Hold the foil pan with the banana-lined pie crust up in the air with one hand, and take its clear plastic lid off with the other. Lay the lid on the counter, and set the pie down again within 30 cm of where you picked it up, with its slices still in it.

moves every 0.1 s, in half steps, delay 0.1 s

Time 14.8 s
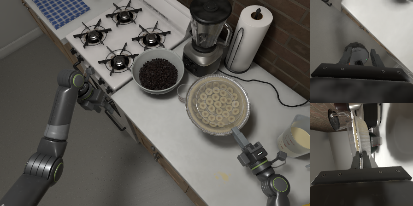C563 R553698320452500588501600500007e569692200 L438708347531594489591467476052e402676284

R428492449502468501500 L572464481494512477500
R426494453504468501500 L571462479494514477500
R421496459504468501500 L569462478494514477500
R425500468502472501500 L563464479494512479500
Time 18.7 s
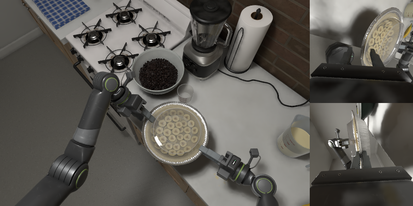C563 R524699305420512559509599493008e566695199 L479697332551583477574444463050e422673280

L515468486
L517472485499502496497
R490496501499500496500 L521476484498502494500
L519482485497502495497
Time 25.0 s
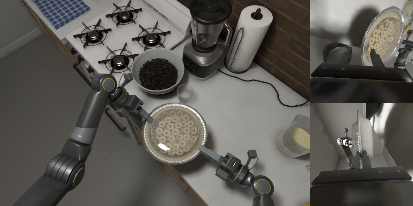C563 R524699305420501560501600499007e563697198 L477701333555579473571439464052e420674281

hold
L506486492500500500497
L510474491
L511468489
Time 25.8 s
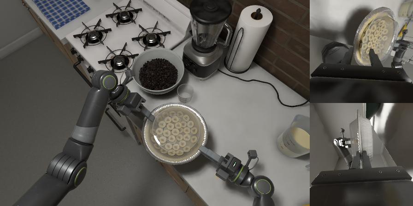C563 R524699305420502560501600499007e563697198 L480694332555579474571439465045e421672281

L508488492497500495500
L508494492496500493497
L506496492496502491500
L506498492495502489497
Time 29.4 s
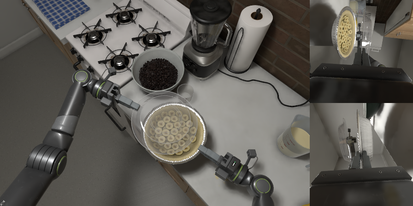C563 R524699305420501560501600499007e562697199 L473679335588517456514401492001e406669287

R523492502502510501500 L499494496
R546492509503518503500 L501490496500498500500
R565490518501524504500 L503488495500496500500
R573492526501530502500 L502490493500494500500
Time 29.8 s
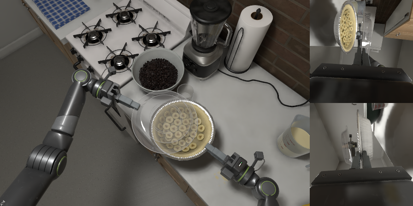C563 R532698307426501568501600500007e565695197 L474677335589517457515401492001e406669287

R570494531502532501500 L503490495501492502500
R565496536502530501500 L505494497501492502500
R563498541502530501500 L505498497501492502500
R562500548502532501500 L509504496501490502500
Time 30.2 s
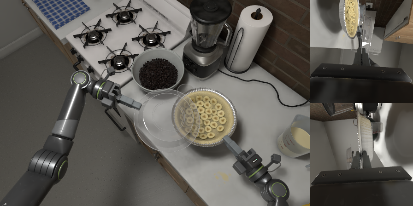C563 R548698315444501583501600499007e570691196 L475676335591518462517402493001e406673285

R557504551502530501500 L511512493501488502500
R554508554502530501500 L514522492503488503500
R551512559502532501500 L519532493501488504500
R544518565504530501500 L521538492501488502500
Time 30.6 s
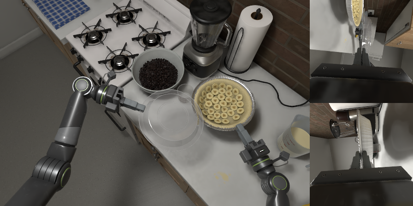C563 R561700327466502594501600499007e569693201 L479680334593521470520402493001e407679281

R539524568504528501500 L522542490501488502500
R527528563502526501500 L524546489501490502500
R514528554502522499500 L526548489501490502500
R503520536502514499500 L528552488501492504500
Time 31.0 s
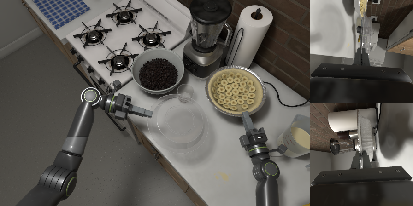C563 R570707341487501599500600499007e562697214 L485691333595523478522403495001e410685275

R499510519504506501500 L531554486501492502500
R497500505504502501500 L533556485502494501500
R496494499 L533558485501494502500
L531556486501494502500
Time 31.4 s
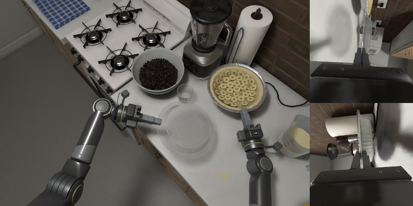C563 R571711346492501600500600499007e557698220 L492704331596525484524403496001e415688270

L531556486501496502500
L526546489501496502500
L520534491
L512524491
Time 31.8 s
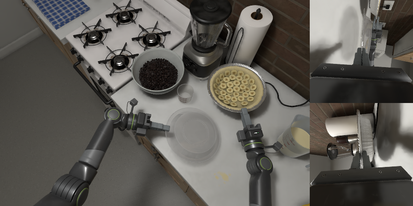C563 R571711346492501600500600499007e557698220 L499715328596526487526403497001e419688268

L506512492
L503502495
L499498496
hold
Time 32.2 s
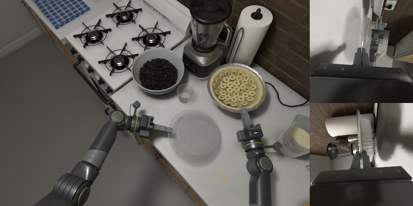C563 R571711346492501600500600499007e557698220 L501718328596526487526403496001e421687268

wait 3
L497496495
L497494495
hold
hold
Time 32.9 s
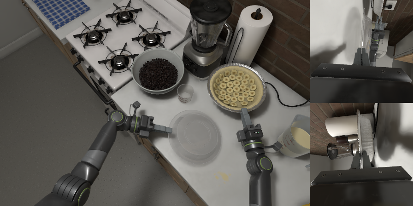C563 R571711346492501600500600499007e557698220 L501718328596526487526403497001e421688268

hold
L499500496501500502514
L497504497501500504500
L497504497502498506500
L495506497503498510500
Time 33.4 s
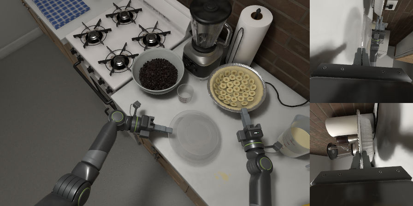C563 R571711346492501600500600499007e557698220 L501719328595527487527404496001e421687268

L495510495503500518500
L493514496503502528500
L493518498504500532500
L493520498504500532500
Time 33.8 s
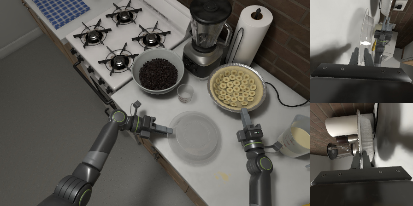C563 R571711346492501600500600499007e557698220 L500722328591540488540408495015e422688267

L493520496504500530500
R496494499502500499500 L493518498505500526500
R494504502496500499500 L491516496504500522500
R495514503487500499500 L487510497501500518500
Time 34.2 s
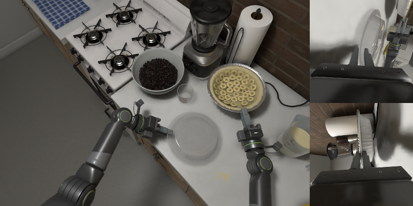C563 R571711346492501600500600499007e557698220 L500727328579560490559420492015e425687266

R494518502485500498500 L479502499501500510500
R496516499485500498500 L471498499501500504500
R495514497485500500500 L465494499
R495510495485500500500 L461484500
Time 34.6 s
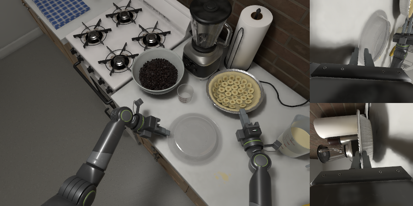C563 R571717347492515599501599485007e558698221 L496728328574567490567426491015e425687266

R496518493481500499500 L451468503
R498520492479500497500 L445448504
R499520490479500497500 L452424505
R499520488481500499500 L463414501
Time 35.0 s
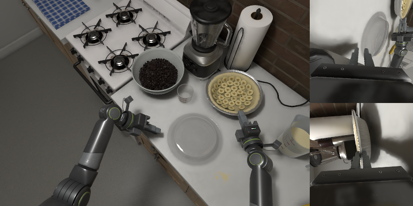C563 R570720346492527596502596473007e558697222 L486722329574567491567426491015e420690265

R499512490489500499500 L479444499
L493480498
hold
R499498498
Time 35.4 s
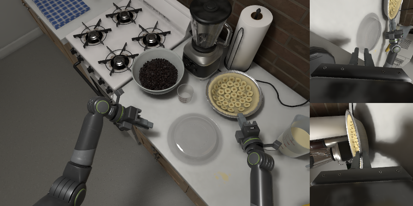C563 R571723345493535593503594465007e559697222 L481710330573567491567426491015e417690267

hold
hold
hold
R499498498
R500500500 L500498500
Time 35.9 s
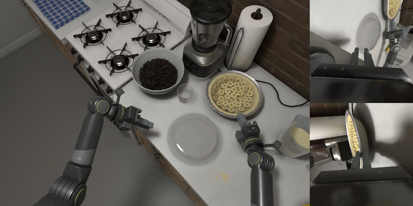C563 R571724345492535593503594465007e559697222 L481710330574567490566426491015e417690267

hold
L498498499
hold
R499498498
R499498498498500501527 L495494497500500500519
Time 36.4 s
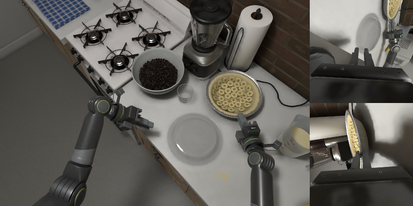C563 R571724345492535593503594465007e559697222 L481710330574567490566426491015e417689268

L491484498
L487470499
L483458498
R498496494 L481452499
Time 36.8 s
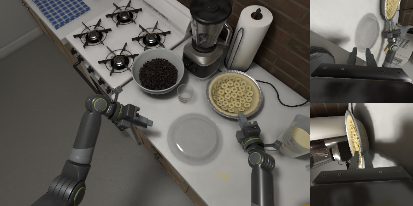C563 R571724345492535593503594465021e559697222 L479706331574567490566426491032e417689268

R498492486 L479450499
R499484473 L483458498
R501474458 L489472499
R501464448 L493484498
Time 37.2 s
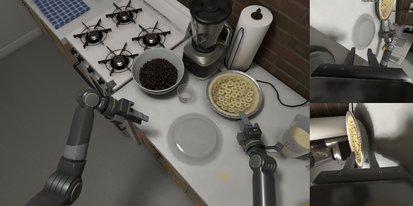C563 R571722341492536593503593464034e560697219 L476696331574567490567426491034e414687271

R502454444
R502444446
R501438448 L498498499
R499442457
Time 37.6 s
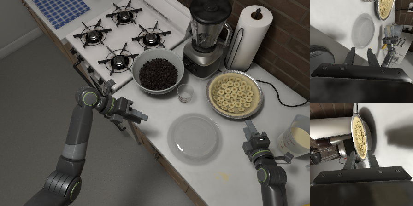C563 R572711329492536593503593464034e568693206 L476695331574567490566426491034e414687272

R498454469
R497470482
hold
hold
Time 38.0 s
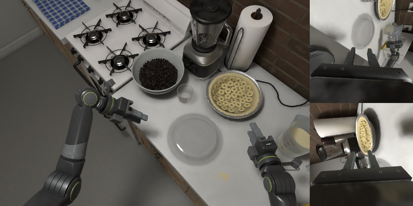C563 R573703324492536593503593464034e575686199 L475695331574567490566426491034e414687272

hold
hold
hold
hold
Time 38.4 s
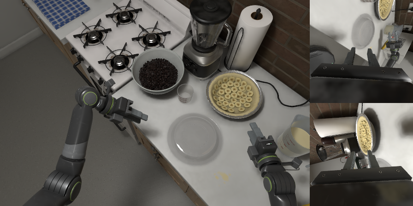C563 R573704324492536593503593464034e575686199 L475695331574567490566426491034e414687272

hold
hold
hold
hold
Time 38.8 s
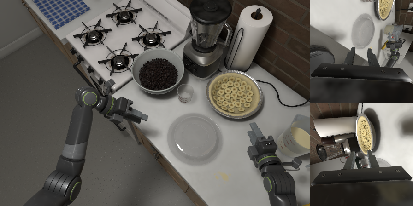C563 R573704324492536593503593464034e575686199 L475695331574567490566426491034e414687272

done
